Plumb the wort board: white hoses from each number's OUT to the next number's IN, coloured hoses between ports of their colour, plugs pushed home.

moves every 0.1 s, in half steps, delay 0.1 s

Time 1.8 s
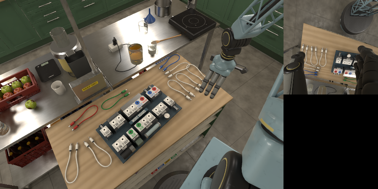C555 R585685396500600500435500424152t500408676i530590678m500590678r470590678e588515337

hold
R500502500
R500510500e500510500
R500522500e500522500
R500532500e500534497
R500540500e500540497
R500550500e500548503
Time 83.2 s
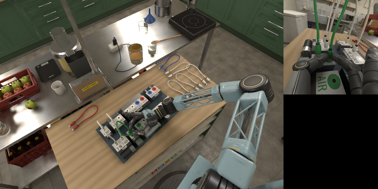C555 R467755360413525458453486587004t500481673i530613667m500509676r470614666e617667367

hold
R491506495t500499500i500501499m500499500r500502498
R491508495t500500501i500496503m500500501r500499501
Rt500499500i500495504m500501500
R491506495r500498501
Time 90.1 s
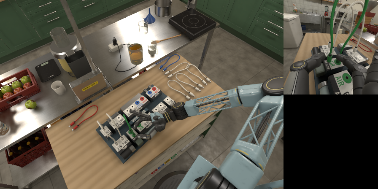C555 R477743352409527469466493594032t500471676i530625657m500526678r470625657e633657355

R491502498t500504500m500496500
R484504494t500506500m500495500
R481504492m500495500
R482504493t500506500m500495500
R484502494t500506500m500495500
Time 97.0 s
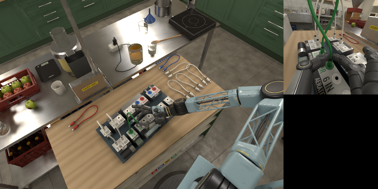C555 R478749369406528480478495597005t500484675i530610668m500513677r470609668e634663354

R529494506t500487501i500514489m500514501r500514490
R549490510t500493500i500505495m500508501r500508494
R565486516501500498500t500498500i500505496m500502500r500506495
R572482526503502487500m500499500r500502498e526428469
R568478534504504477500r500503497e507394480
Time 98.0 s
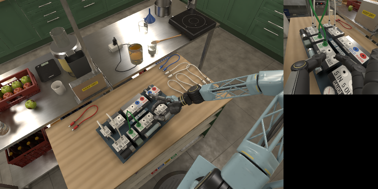C555 R506742382416554489485496599026t500474676i530621660m500524678r470622659e636628345

R573494556503524456500i500504496e451384480
R582500567501530452500i500502498e432380487
R590506573497534451500i500501499e413384498
R592510577494538451500e390390510
R592514577493540452500e377406519
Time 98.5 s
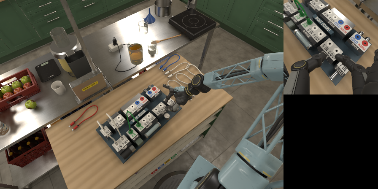C555 R530742400447584507511499599026t500474676i530625657m500524678r470622659e618595341

R591514579492540454500e373426527
R591516579489542457500e381450533
R591518579485544459500e393474541
R589518577481546461500e402496548
R585520574480546462500e403510554
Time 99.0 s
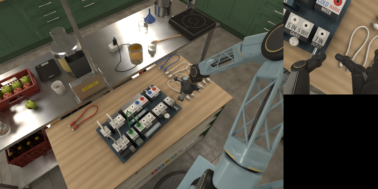C555 R554747420482598509547501588026t500474676i530625657m500524678r470622659e594585350

R580524570480544465500
R568528562479540469500
R554534548482534477500
R537542531487524484500
R518546515
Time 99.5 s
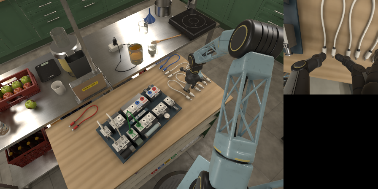C555 R571754433504600495573501568026t500474676i530625657m500524678r470622659e579595363

R505540504498502496500
R500524497500500497500
hold
R498500499
hold
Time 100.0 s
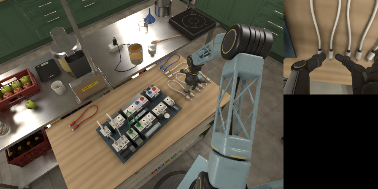C555 R571759434506600494574500567026t500474676i530625657m500524678r470622659e577599366

R500504500t500503500m500498500r500502498
R501512498t500502499m500497499
R503520500t500511496i500496504m500483494r500500499
R503520500t500502500i500500501m500499500r500503497e508514506
R503518500t500504499i500499501m500495499r500503497
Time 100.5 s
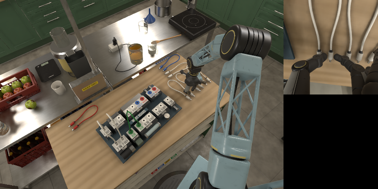C555 R572762434506600494574500568013t500479674i530624658m500515675r470620661e577601367

R501516498t500513496i500497502m500483494r500502498
R498516499t500499501i500501499m500503502r500505495
R498516499i500505496r500503497
R500514500t500492503i500503497m500512504r500506494
R502512501t500493503i500504496
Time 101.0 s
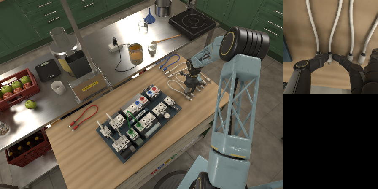C555 R571765434506600494574500568011t500482674i530623659m500516677r470618663e577603368

R502508501m500502500
Rt500498501i500502498
Rt500498501
hold
Rt500501501m500498500
R501504498t500504500m500496500
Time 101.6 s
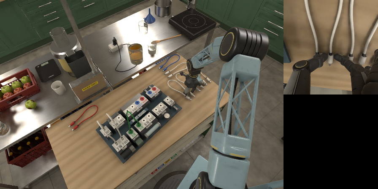C555 R572766434506600494574500568018t500479675i530624657m500520678r470619662e578604369

hold
R501506498t500504500m500496500
Rt500502499m500496498
R503504500t500515494i500496504m500477490r500503497
Rt500526487i500493506m500461478r500499500
R503502500t500532483i500493506m500455471r500496503
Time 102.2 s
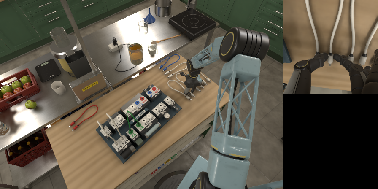C555 R572766434505600493574501568010t500481675i530623658m500515677r470618663e578604369

Ri500492506m500457472r500495504
Ri500492506r500496503
Ri500492506
Ri500492505r500498501
Ri500492505r500498501
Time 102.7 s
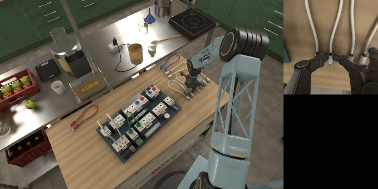C555 R572766434506600493574500568008t500482675i530611667m500514677r470610669e578604369

Ri500492505m500456472r500498501
Ri500492505r500496503
Ri500492505r500495503
hold
Rr500499500
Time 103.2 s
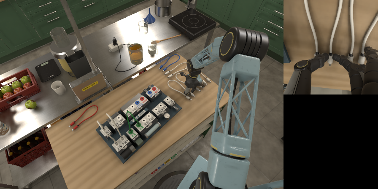C555 R572766434506600494574499567008t500483675i530604672m500514677r470606671e577604369

Ri500496502r500498501
Rr500496502
hold
Ri500496502r500495503
hold
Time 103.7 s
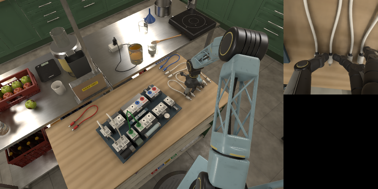C555 R572766434507600495574499567008t500483675i530602673m500514677r470604672e577604369

Ri500495502r500495502
Rr500497501
hold
Ri500494503r500494503
hold
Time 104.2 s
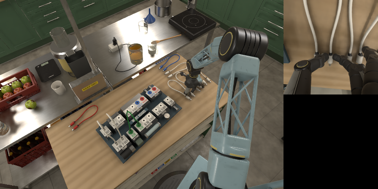C555 R572766434507600495574499567008t500483675i530600674m500514677r470602673e577604369

hold
Re492502504
Re475498505
R495504496e465498507
Re464500506
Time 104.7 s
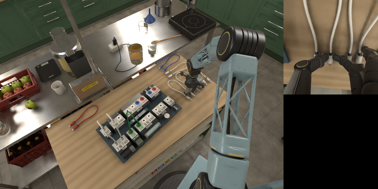C555 R572766434507600495574498567008t500483675i530598675m500514677r470601674e574603369

Re464500506
Re465504507
Re466502506
R497498497e473500504
R497488497e488494498
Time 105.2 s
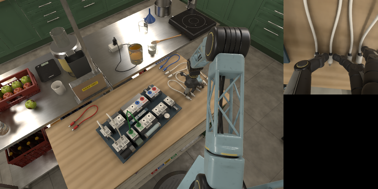C555 R572766434507600495574498567008t500483675i530598675m500514677r470600674e561602370

R497472497
R501450498
R507424495505498507500r500498501
R514400486511492515500
R524396478517488520500
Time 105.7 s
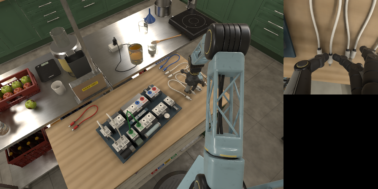C555 R572754433504600497573499568008t500483675i530595677m500514677r470596676e565590362

R528418476519486524500e586430426
R524444478519484524500e585452436
R522456480519484524500e586466441
R524456478519484524500e590472440
R524460478516482524500e593484442
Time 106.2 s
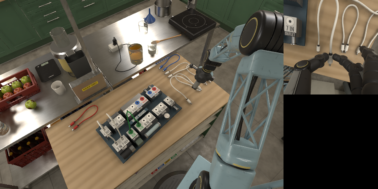C555 R578736428485598513563500577008t500483675i530595677m500514677r470595676e585576345

R521468481515482526500e595496446
R520474483515480526500e594506451
R521474481515480526500e590510452
R521470478514478527500e585514454
R521462475514466533500e580522460
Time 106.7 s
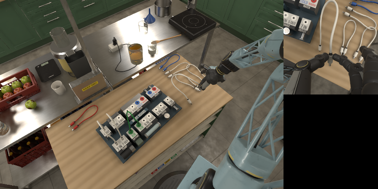C555 R583729424466592520551500586008t500483675i530595677m500514677r470595676e603576335

R518452473513450537500e577532471
R501442477508436531500e552532491
R477434484503428518500e514522514
R441426490499424507500e473504532
R414418493500426500500
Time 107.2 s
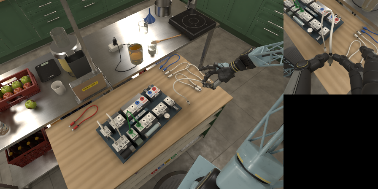C555 R583716418439579506508499600008t500483675i530594677m500514677r470595677e616581330

R399412493497438503500
R390412491494452510500
R391414487489468525500
R394414484483478536500
R395414479478488542500
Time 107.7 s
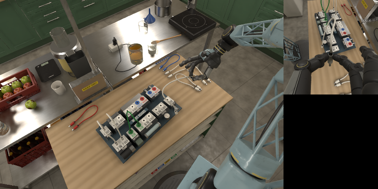C555 R556692414436572472460499591008t500483675i530594677m500514677r470595677e604578337

R393412478477492543500
R393414475478494542500
R394412474479494540500e508522515
R394414474480492536500
R393414475480492533500
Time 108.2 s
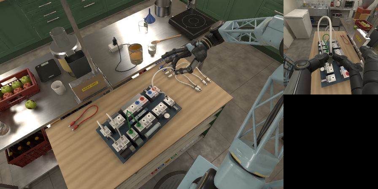C555 R531671409421544458453500588008t500483675i530594677m500514677r470595677e605581339

R390414476482490527500
R390414473485488524500
R388414474486486520500e479512525
R387416473489484517500e476514529
R386422475488482514500
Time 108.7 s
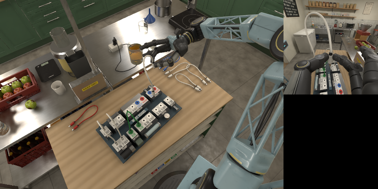C555 R503648402418520446445500583008t500483675i530594677m500514677r470595677e599582344

R380428475490480512500
R373446471492478509500
R368464473494476508500
R371504473495476506500
R377544475493476505500
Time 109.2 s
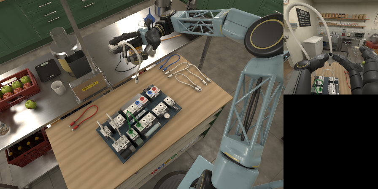C555 R472632396429509430430500571008t500483675i530594677m500514677r470595677e584586355

R397584479495480503500
R420610483497486503500
R442626488500490500500
R460634492500492500500
R470638496
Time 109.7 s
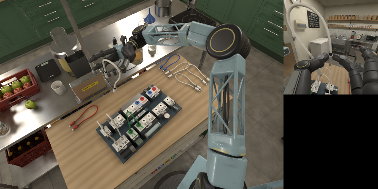C555 R447657390443505418418500557008t500483675i530594677m500514677r470595677e562610374

R477640496500496500500
R483636496
R486634498503498500500
R491620498
R496602499
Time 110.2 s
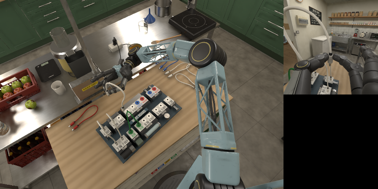C555 R442692389446504416416500554008t500483675i530594677m500514677r470595677e555632383

R496582499501500498500
R497566500
R500538500
R501514498
hold
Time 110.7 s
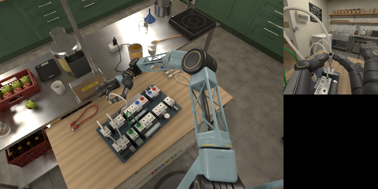C555 R441709389446505416416500554008t500483675i530594677m500514677r470595677e552641385

hold
hold
R500518500
R498536499
R497546500
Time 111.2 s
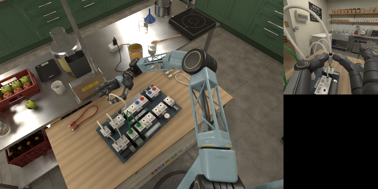C555 R441710389446505416416500554008t500483675i530594677m500514677r470595677e552641385

R499540502
R501526498
hold
hold
hold
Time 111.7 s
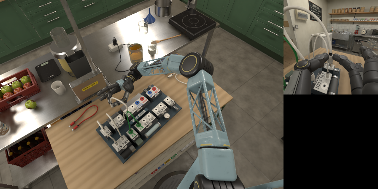C555 R441719389446505416416500554008t500483675i530594677m500514677r470595677e551647386

hold
hold
hold
hold
hold
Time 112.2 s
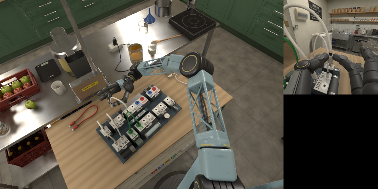C555 R441719389446505416416500554008t500483675i530594677m500514677r470595677e551647386

hold
hold
hold
hold
hold
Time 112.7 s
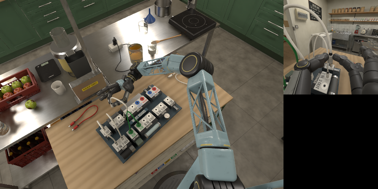C555 R441719389446505416416500554008t500483675i530594677m500514677r470595677e551647386

hold
hold
hold
hold
hold
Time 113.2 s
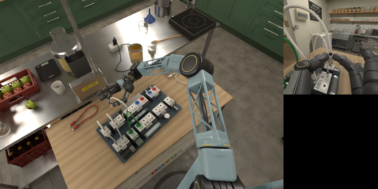C555 R441719389446505416416500554008t500483675i530594677m500514677r470595677e551647386

hold
hold
hold
hold
hold
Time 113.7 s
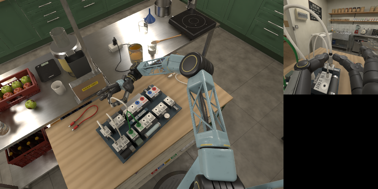C555 R441719389446505416416500554008t500483675i530594677m500514677r470595677e551647386

hold
R498516499
R500534497500498500500
R500550497
R500558500
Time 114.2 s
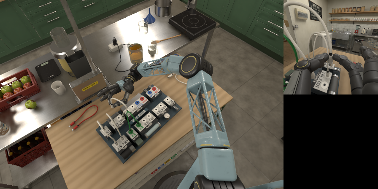C555 R441722388446506416416500554008t500483675i530594677m500514677r470595677e550650386

R503560497503500500500
R504562495504500498500
R508558491508500496500
R510556488509500495500
R515546489511500496500
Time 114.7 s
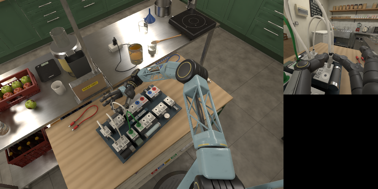C555 R442739387447509416415499553008t500483675i530594677m500514677r470595677e547659387

R515538489509500495500
R509522492
R504508495504500498500
hold
R500498500
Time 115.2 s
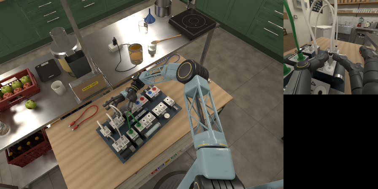C555 R445746385447515416415498553008t500483675i530594677m500514677r470595677e548659387

hold
hold
R498508499
R497514497501502498500
R498518496
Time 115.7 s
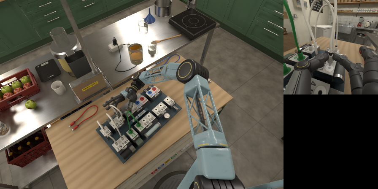C555 R444746385447515416415498553008t500483675i530594677m500514677r470595677e548659387

R500514497
R501512498
R499512502
R500510503503500500500
R502510504504500498500
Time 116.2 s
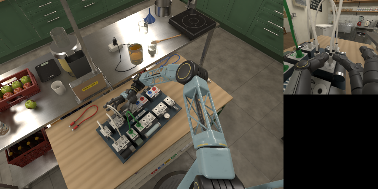C555 R444750385447516417416499554008t500483675i530594677m500514677r470595677e547661387

R502510501509500495500
R500514500514500493500
R500518500512500495500
R502524501508500496500
R500534503
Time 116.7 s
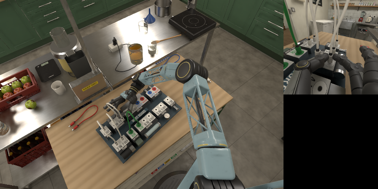C555 R444752385448523418415498553008t500483675i530594677m500514677r470595677e547657387

R499538502
R498532499
R498528499
R497516497
R497508497
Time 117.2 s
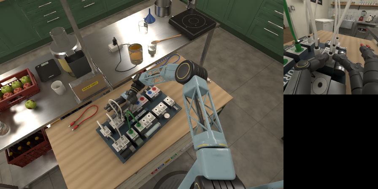C555 R445754386448524418415497553008t500483674i530594677m500514676r470595677e546659387

R497508497
hold
hold
hold
R497502497
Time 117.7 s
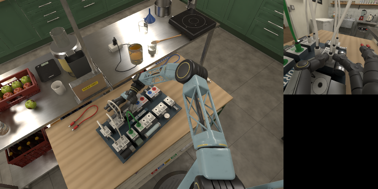C555 R445754386448525418415497553008t500483674i530594677m500514677r470595677e546658387

R497496497
R497496497
R498496496
hold
R497496497
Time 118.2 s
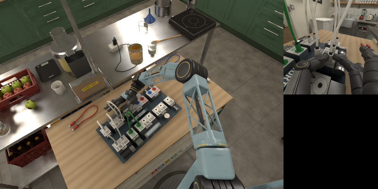C555 R445754385448526419415497553008t500483674i530594677m500514677r470595677e547657387

hold
Rt500523489m500465481
R497500497t500508497m500487495
R498500499t500499500m500500501
R502500501m500501500
R505496507
R513486522t500500499m500500499
